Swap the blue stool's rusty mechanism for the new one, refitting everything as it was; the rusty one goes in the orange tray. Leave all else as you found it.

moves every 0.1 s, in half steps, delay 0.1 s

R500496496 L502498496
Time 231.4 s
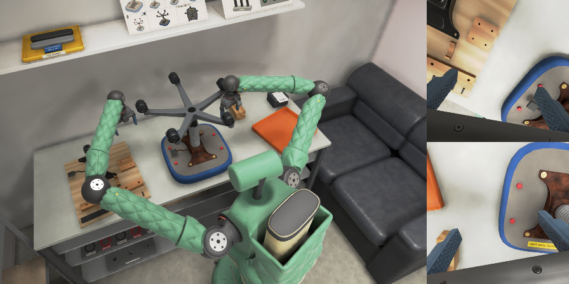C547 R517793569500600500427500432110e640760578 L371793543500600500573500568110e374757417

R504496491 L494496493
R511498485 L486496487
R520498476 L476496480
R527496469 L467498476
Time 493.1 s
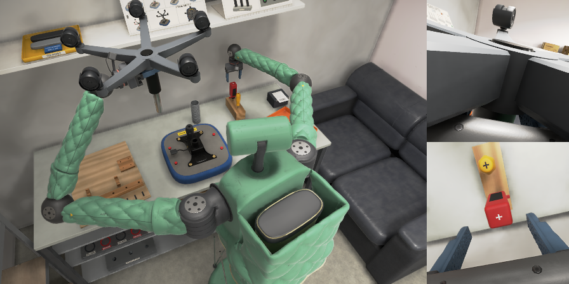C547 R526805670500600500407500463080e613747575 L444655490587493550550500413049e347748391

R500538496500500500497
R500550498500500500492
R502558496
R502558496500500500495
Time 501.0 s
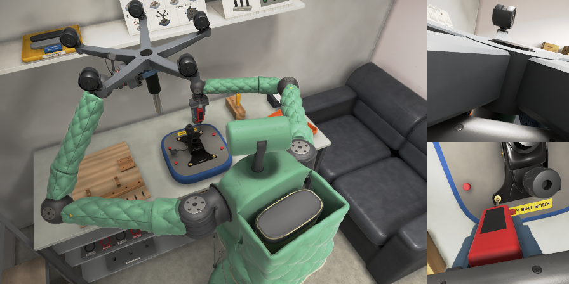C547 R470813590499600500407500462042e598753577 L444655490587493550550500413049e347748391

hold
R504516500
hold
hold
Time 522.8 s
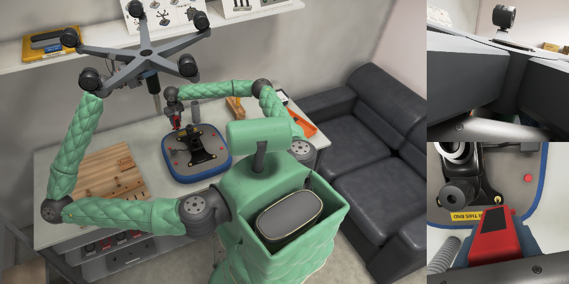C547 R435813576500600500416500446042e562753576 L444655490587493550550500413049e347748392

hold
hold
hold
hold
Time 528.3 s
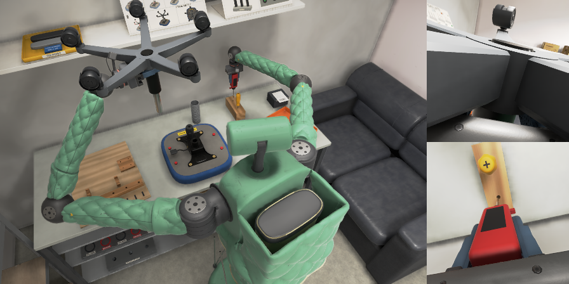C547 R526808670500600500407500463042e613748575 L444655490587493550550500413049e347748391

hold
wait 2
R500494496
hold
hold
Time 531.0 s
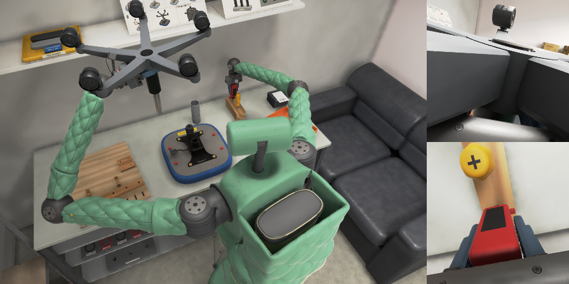C547 R526829670500600500407500462056e611757575 L444655490587493550550500413049e347748391

R503494494
hold
R502494498
R502480498
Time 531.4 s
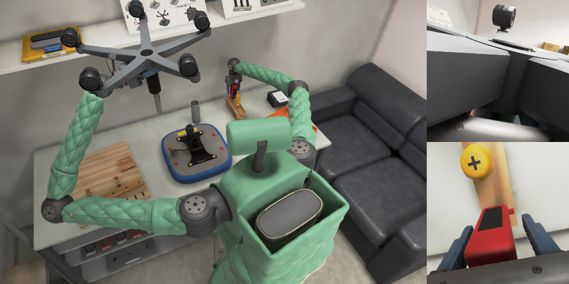C547 R526829669500600500407500462068e612757575 L444655490587493550550500413049e347748391

R500460498
R500434498
R500414496500500500503
R491400491
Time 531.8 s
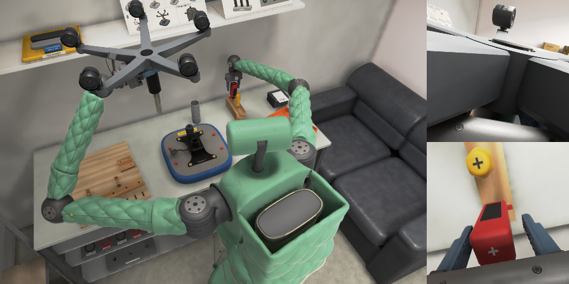C547 R526822670500600500407500462068e612754575 L444655491587493550550500413049e347748391

R474402483500500500504
R441440468
R413476455500500500506
R404500450
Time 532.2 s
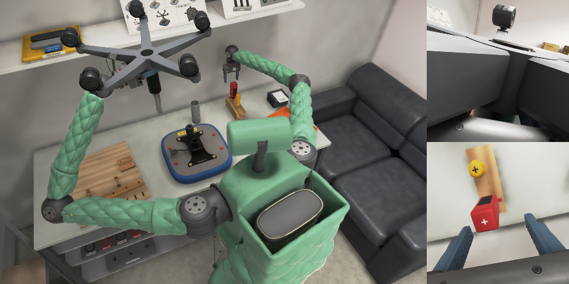C547 R519804666500600500407500462075e611747576 L444655490587493550550500413049e347748391

R400502447500500500504
R402506445e416506512
R404512446
R408518448
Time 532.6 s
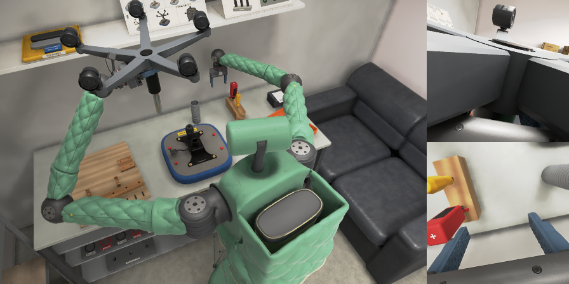C547 R498805656500600500407500462085e600747577 L444655491587493550550500413049e347748391

R406528448
R409534452
R411540455
R421538458
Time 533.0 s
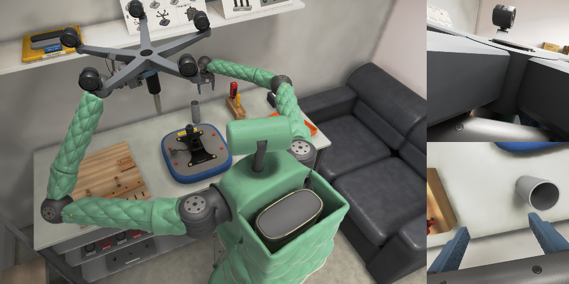C547 R477812645500600500407500462085e587750578 L444655490587493550550500413049e347748391

R430532461
R449522469
R468514480
R487504490
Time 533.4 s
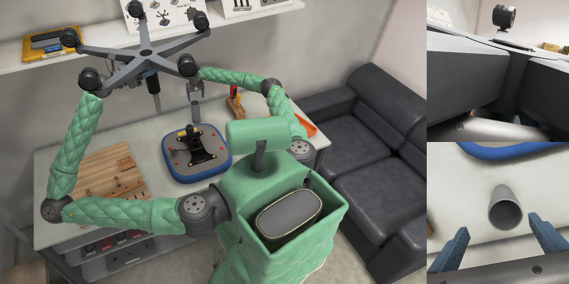C547 R461819637500600500407500462085e575754577 L443655490587493550550500413049e347748391

hold
hold
hold
hold
hold
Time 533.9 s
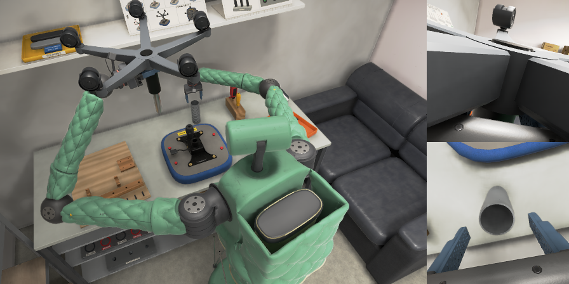C547 R459820636500600500407500462085e573755577 L444655490587493550550500413049e347748391

R504496499
R506496499
hold
hold
R504496499
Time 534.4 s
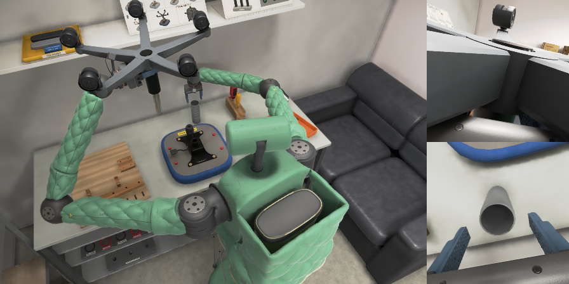C547 R460820636500600500407500462085e574755577 L444655490587493550550500413049e347748391

hold
R504502499
R504514499
R504530499500500500495
R504546499
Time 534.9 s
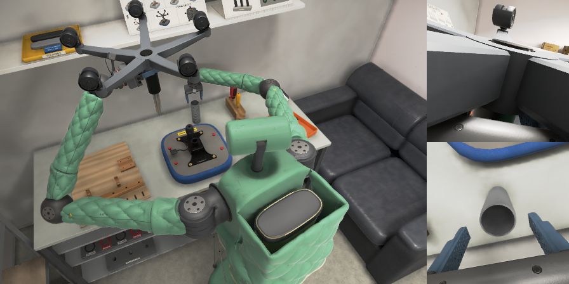C547 R460822636500600500407500462085e574756577 L444655490587493550550500413049e347748391

R504556499500500500492
R504556499
R502546498
R502536496
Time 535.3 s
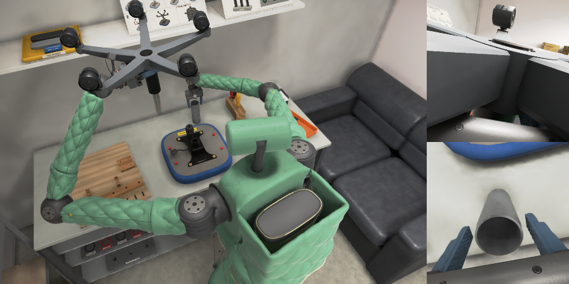C547 R460833636500600500407500462077e572761577 L444655490587493550550500413049e347748391

R502518498
hold
hold
R504496499500500500478
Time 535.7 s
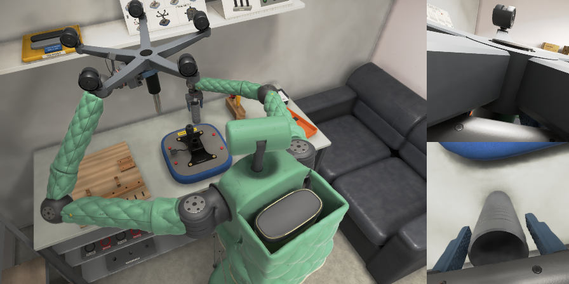C547 R460839636500600500407500462077e572764576 L444655490587493550550500413049e347748391

hold
hold
hold
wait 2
R502474498
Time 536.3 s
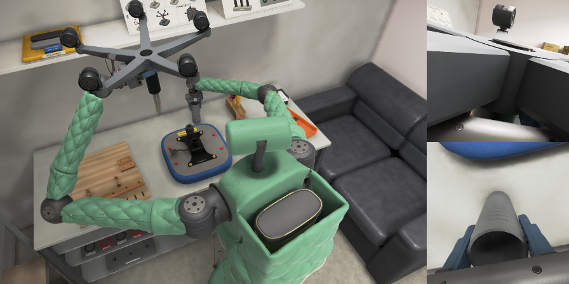C547 R460839636501600500407500462059e571764576 L444655490587493550550500413049e347748391

R502450496
R504416486
R506394470
R507384446
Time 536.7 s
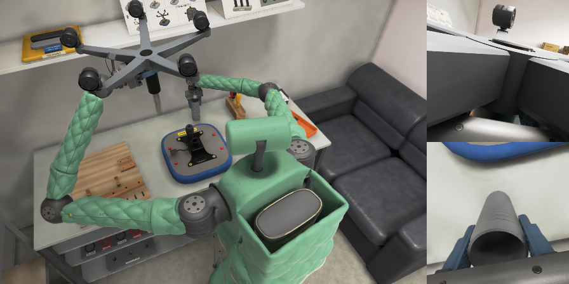C547 R460830635500600500407500462059e573759577 L444655490587493550550500413049e347748391

R507388426
R506388416
R507386412e514452502
R505390412e506452501
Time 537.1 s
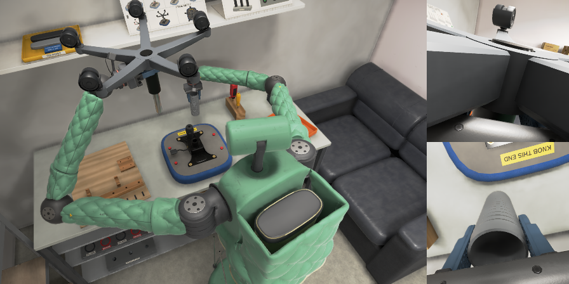C547 R461806621500600500407500462059e582749578 L444655490587493550550500413049e347748391

R507392410e502464500
R507406396e500474500
R508430384e502480498
R510460374e500490500 Le502512514
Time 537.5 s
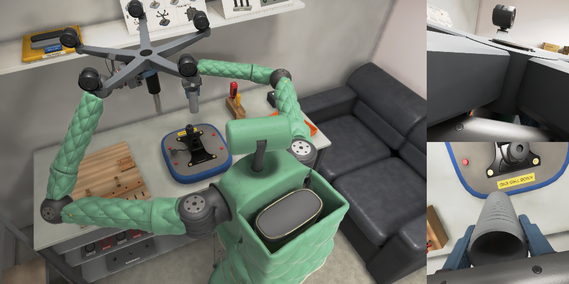C547 R462785602500600500407500462059e587739578 L444655490587493550550500413049e347748391

R508492368e496506501
R507516366
R509540366
R508560386
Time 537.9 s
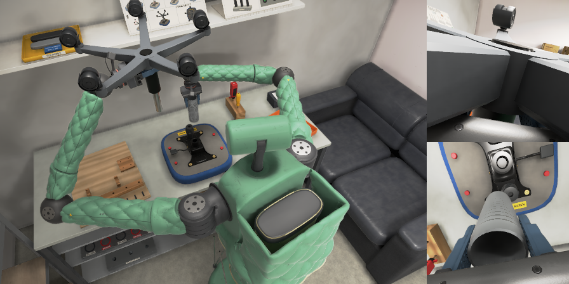C547 R463781575500600501407500462059e589737578 L444654490586493550550500413049e347747391

R507564412
R504560448
R505546478
R505524495
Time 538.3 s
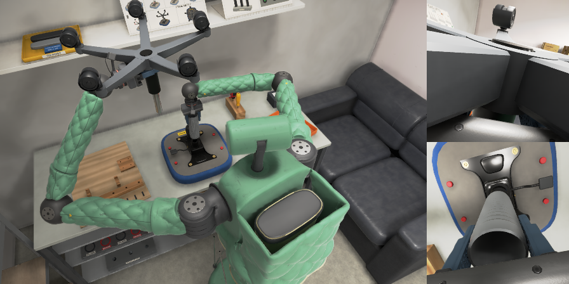C547 R464795556500600500407500462059e588745578 L444655490587493550550500413049e347748391

hold
R502496496
hold
hold
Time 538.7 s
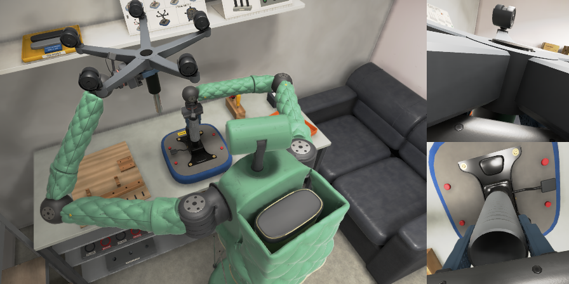C547 R464798555500600500407500462059e588747578 L444655490587493549550500413049e347748391

hold
R507502493506500503500
R510508487511500505500
R511512479515500508500
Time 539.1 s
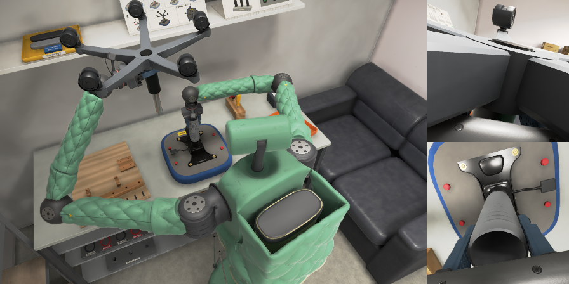C547 R464799555500600501407500462059e589747578 L444655490587493550550500413049e347748391

R511514475517500508500e496504500
R510510481515500506500e494504499
R507506491510500503500e494504501 Le502514514
R502504502504500502500
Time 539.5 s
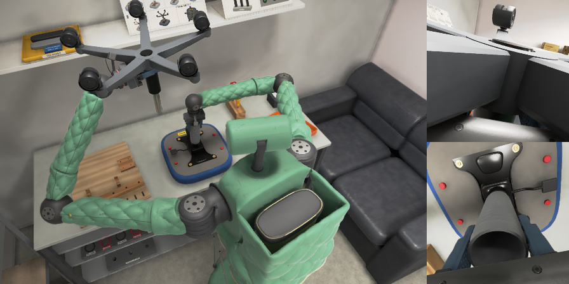C547 R465802551495599513407500462059e590747578 L444655490587493550550500413049e347747391

R499504512500500500500
R498500516494500497500
R498498514490500497500
R498496514490500497500
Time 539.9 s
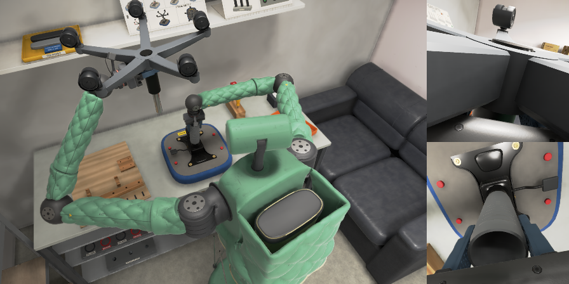C547 R465803552495599511407500462059e590747578 L444655490587493550550500413049e347748391

R498496514491500495500
R499496512491500495500
R499496510492500497500
R501500504496500498500
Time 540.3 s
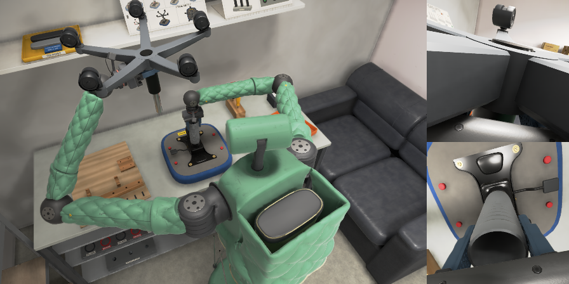C547 R464803555499600502407500462059e589748578 L444655490587493550550500413049e347748391

R504506497
hold
hold
hold
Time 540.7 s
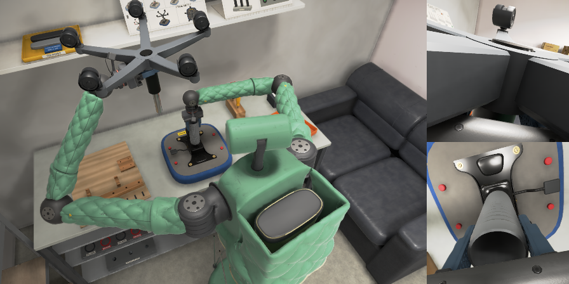C547 R464805555500600500407500462059e589749578 L444655490587493550550500413049e347748391

R504504499
R504512499
R504516499
R502518498
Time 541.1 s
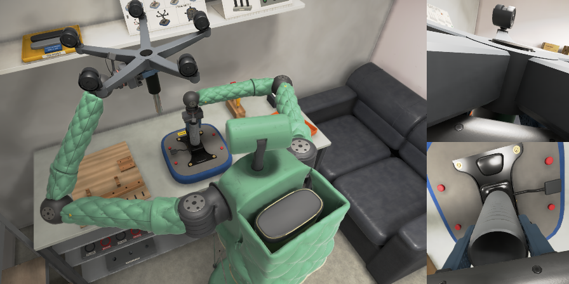C547 R464807555499600500407500462059e589750578 L444655490587493550550500413049e347748391

R502518498
R504514499500500500523
R504506499
hold
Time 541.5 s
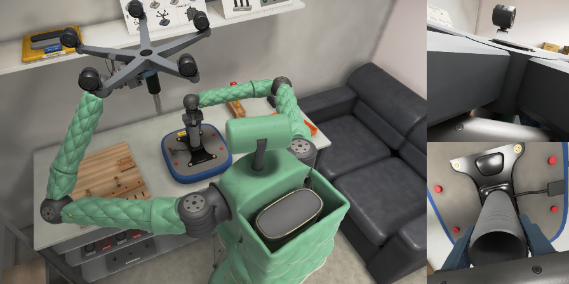C547 R464811555500600500407500462071e589752578 L444655490587493550550500413049e347748391

hold
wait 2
R502494500
R504482499
R504464499
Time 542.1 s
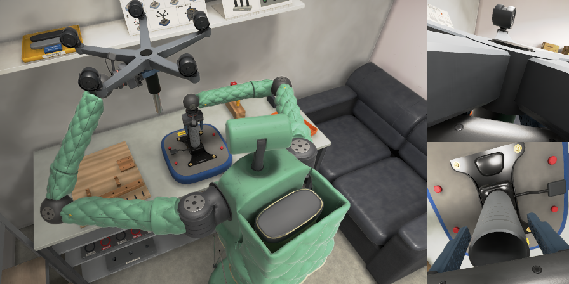C547 R463810555500600500407500462082e589752578 L444655490587493550550500413049e347748391

R504440499
R508422499
R530416502500506500500
R556422505500510500500
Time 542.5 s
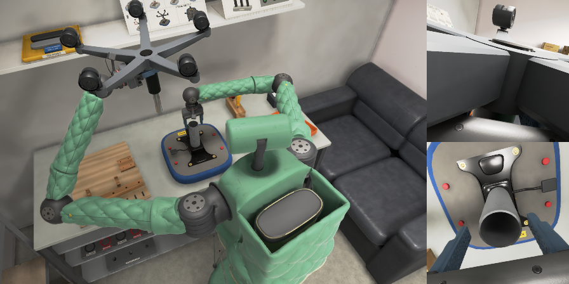C547 R465797555500600500407500462082e589747578 L444655490587493550550500413049e347748391

R579432510500514500500
R595442512500516500500e579476494 L510490501
R601452513498518500500e586482489 L513500506
R601458515500518500500e585488484 L520516515
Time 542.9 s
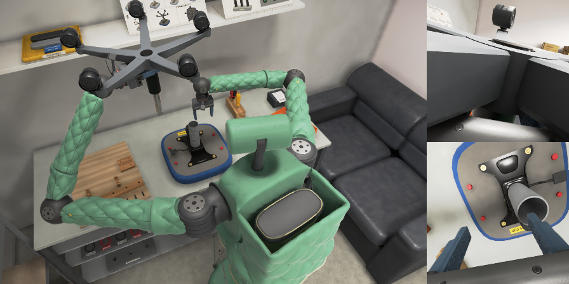C547 R481784558499600501404500473082e604741577 L444655490587493550550500413049e347748391

R601468513500518500500e591490479 L529538524
R603476513500518500500 L538558533
R605484513498518498500 L545570542e506542533
R607488515498518498500 L549574544e508540533
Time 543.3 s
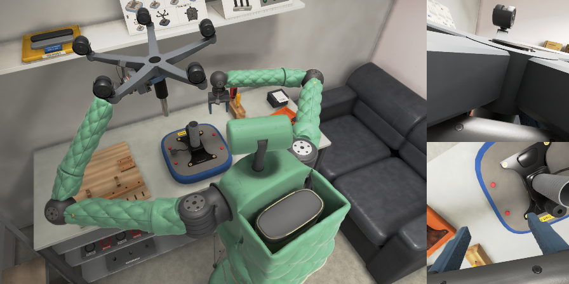C547 R500779560499600501401499484082e626738572 L449665495586493550550500413049e348753393

R609496514500516500500 L551582543e510542533
R609498514500516500500 L551578541e511542538
R609498512500518500500 L551578543e513544542
R605500511500518500500 L549578540e515544542
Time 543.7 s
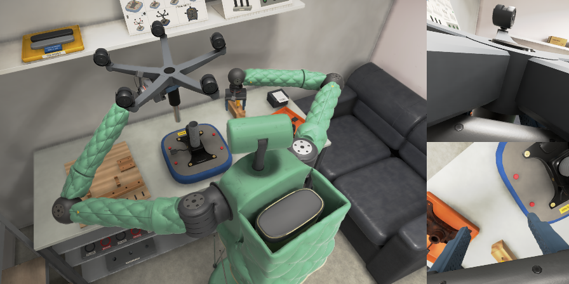C547 R526778564499600500400499499082e649738562 L460686507586493550550501413049e350761398

R603502513500518500500 L547578542e515540540
R603504513500516498500 L545578542e517542542
R603506513500516498500 L545578540e519548543
R603510511500518500500 L545580540e521550543
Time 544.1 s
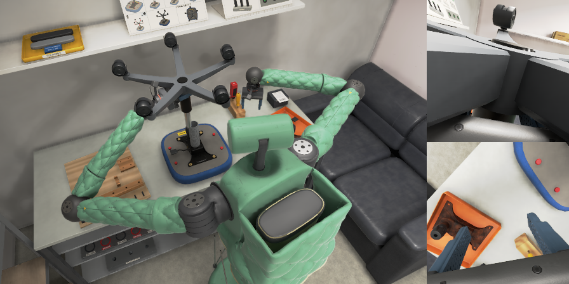C547 R548779568500600500401500511082e670738548 L470706517586493550550501413049e352770404

R601510511500518500500 L543576544e523548545
R602514509500516498500 L540574549498500502500e524548547
R592514509500514498500 L524562565498496502500e524540549
R578514508500514500500 L504550581498490500500e522524549
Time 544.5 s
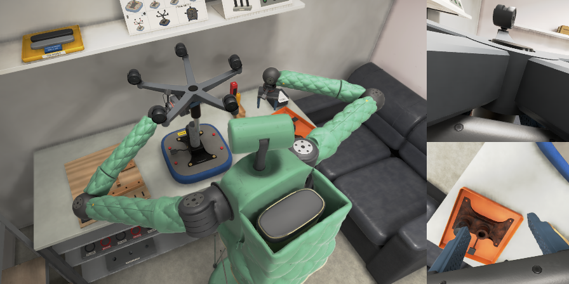C547 R570783570500600500403500524082e688739530 L479724528586493550551501414049e357780412

R558510505500512500500 L480532594498486500500e518516547
R536506502 L466514596498484500500e516500548
R516500500500502498500 L458498592498484500500e511490544
L462494578500486500500e511494540
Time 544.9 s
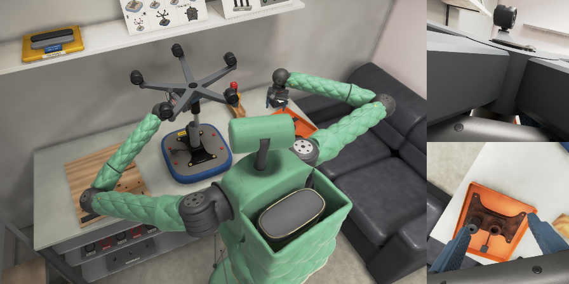C547 R582786572500600500405500530082e696739520 L475733549580493559560500420049e361783421

L473494553502490500500e512500532
L486494529502494500500e511508524
L495490507e506504515
L499482496500500502500e504502513
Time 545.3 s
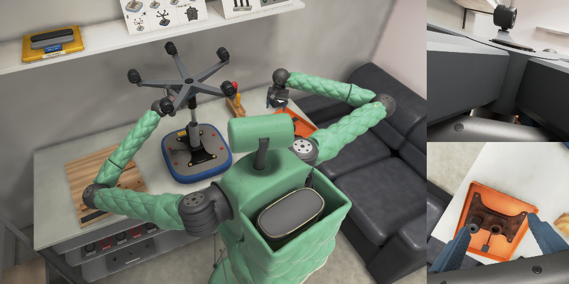C547 R582786572500600500405500530082e697739519 L470736561576493565565499424049e363783426

L501480494e505506511
L500484496e504500513
Le505504509
hold
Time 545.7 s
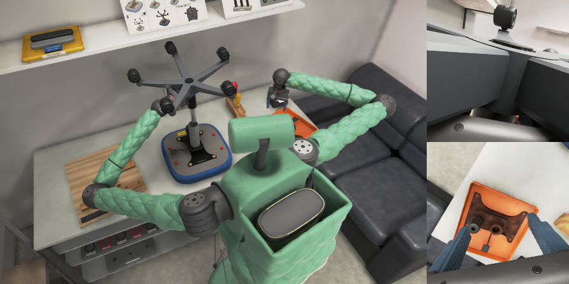C547 R582786572500600500405500530082e697739519 L470735560576493564565500424049e362783426

hold
R499494494
R497494492 L501484494
R497496494 L501484494
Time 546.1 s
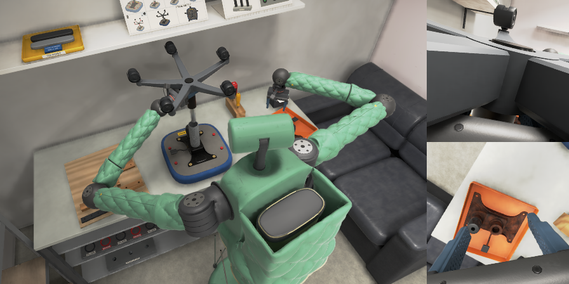C547 R581786572500600500405500530082e697739519 L470735560576493564565500424049e362783426

hold
hold
L500500496e509516509
L498516498e512532503
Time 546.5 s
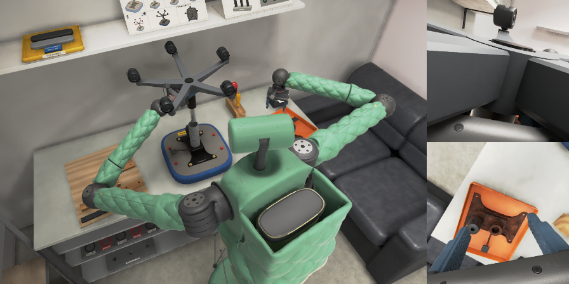C547 R581786572500600500405500530082e696739519 L470735560576493564565500424049e362782426

L498538498e515548496
L496552498e519558492
L498564498e523560493
L500566498e523560491
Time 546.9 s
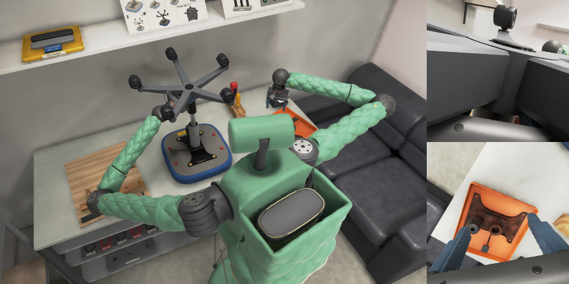C547 R581786572500600500405500530082e696739519 L469747560576493564565501424049e365792424

L502564496e523554491
L505560495e523550491
L502544496e521540495
L502530498e516530500
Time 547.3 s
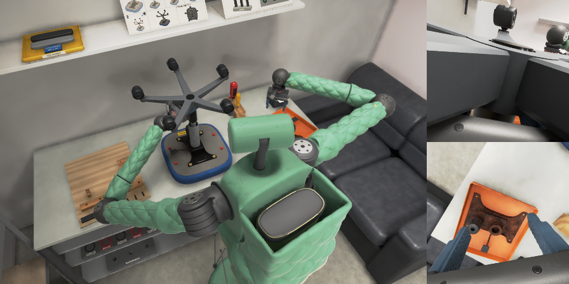C547 R581786572500600500405500530082e696739519 L470763560576493564564501424049e370805419

L500514498e512520503
L500512496e510516503
L499506496e509512505
L500504496e507510505
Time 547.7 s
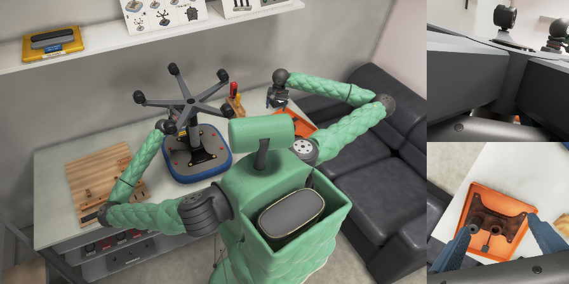C547 R581786572500600500405500530082e696740519 L469769560576493564565500424049e373810417

L500496496e505504507
Le503500508
L500488496500500500500e503500510
Le503500510
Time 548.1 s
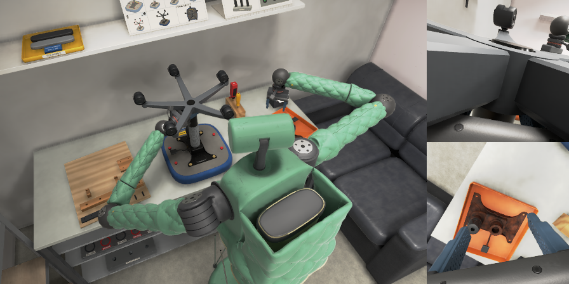C547 R581786572500600500405500530082e696739519 L469771560576493564565500424049e373812417

Le502498512
Le503498510
Le503500510
L500496496e505506507
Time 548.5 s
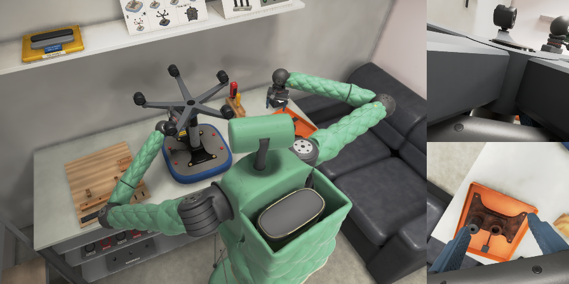C547 R581786572500600500405500530082e696739519 L469771560576493565565500424049e373812416

L500506496e509514505
L500512498e514518504
L500510498e512516503
L500510496e510512503
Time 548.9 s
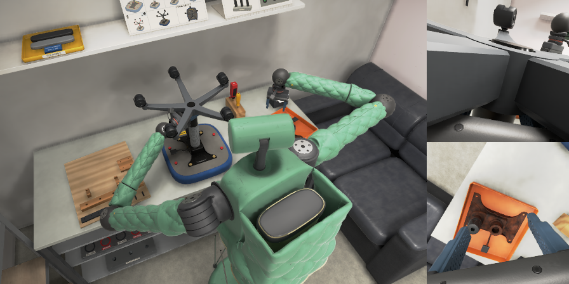C547 R581786572500600500405500530082e696739519 L469775560576493565565500424049e375815416

L500510496e510514503
L502510496e514518504
L502514498e514520504
L502516498e516522502
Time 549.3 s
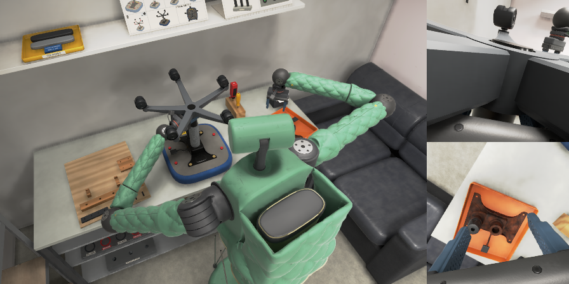C547 R581785572500600500405500530082e696739519 L469779560576494565565501424049e376817414

L500516500e518524502
L500518498e516522502
L500518498e516522502
L500514496e516520502
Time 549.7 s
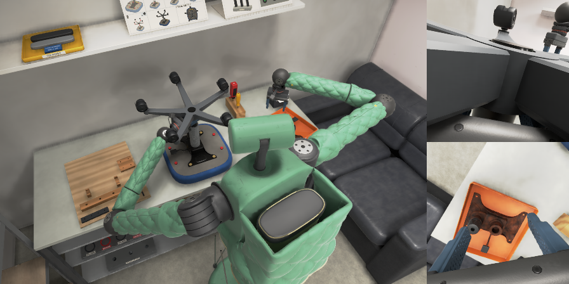C547 R581786572500600500405500530082e696739520 L469784560576493565565500424049e378820413

L500520496e518522500
L500522496e516522500
L500522498e514520500
Le512518500
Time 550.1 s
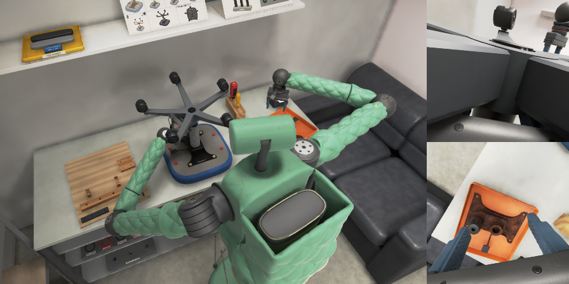C547 R581786571500600500405500530082e696739520 L469784560576493565565501424049e379821413

Le512518498
Le512518498
Le512518498
hold
L500512496
L500500496e502502502
